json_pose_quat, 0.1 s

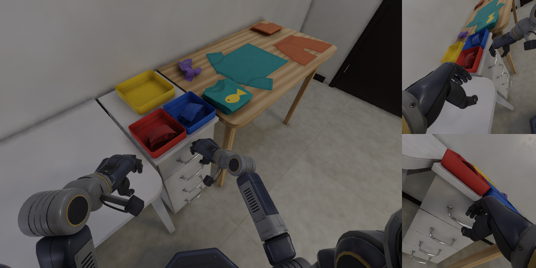R 514 -35 708, 30 23 -93, 74 56 38, 32, tips 15 24 124, 21 70 125, 4 71 126, -12 71 122, -27 73 109. L 348 154 882, 14 -3 -99, -96 22 -14, 44, tips 15 -17 124, 21 -76 125, 4 -76 125, -13 -77 121, -27 -79 109. Base. Head -6 52. Camera 107 -7 1370, 62 -6 -78, -10 -100 0
{"right": {"position": [0.514, -0.035, 0.708], "rotation": [0.086, 0.438, 0.878, 0.173], "gripper": 0.032, "thumb": [0.015, 0.024, 0.124], "index": [0.021, 0.070, 0.125], "middle": [0.004, 0.071, 0.126], "ring": [-0.012, 0.071, 0.122], "little": [-0.027, 0.073, 0.109]}, "left": {"position": [0.348, 0.154, 0.882], "rotation": [0.043, -0.621, 0.781, -0.056], "gripper": 0.044, "thumb": [0.015, -0.017, 0.124], "index": [0.021, -0.076, 0.125], "middle": [0.004, -0.076, 0.125], "ring": [-0.013, -0.077, 0.121], "little": [-0.027, -0.079, 0.109]}, "base": [0.000, 0.000, 0.000], "head": [-0.098, 0.899]}

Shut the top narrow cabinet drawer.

{"right": {"position": [0.502, -0.046, 0.723], "rotation": [0.085, 0.438, 0.878, 0.172], "thumb": [0.015, 0.023, 0.124], "index": [0.020, 0.070, 0.126], "little": [-0.027, 0.072, 0.109]}, "left": {"gripper": 0.045, "index": [0.021, -0.077, 0.125], "middle": [0.005, -0.077, 0.125]}}
